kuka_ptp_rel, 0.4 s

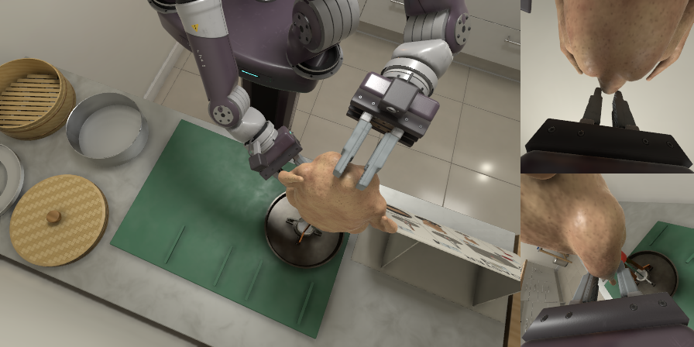R joints -51 13 62 68 -55 -32 -112, 336 306 273, 14 86 -50, 79 -40 -47, 35. L joints 60 -17 16 136 -79 -64 41, 382 349 521, 98 -8 -18, 9 99 7, 22. Torso joints 864. Base. Camera 556 299 891, -30 -13 -94, -47 88 2

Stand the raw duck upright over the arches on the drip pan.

R: PTP_REL {A1 -0.41, A2 0.25, A3 0.12, A4 -0.56, A5 -0.04, A6 0.10, A7 0.11}
R: GRIP(23.9)
L: PTP_REL {A1 0.96, A2 0.05, A3 -0.10, A4 0.40, A5 0.00, A6 -0.58, A7 -0.41}
L: GRIP(17.0)
SET_torso({t1 -2.2})
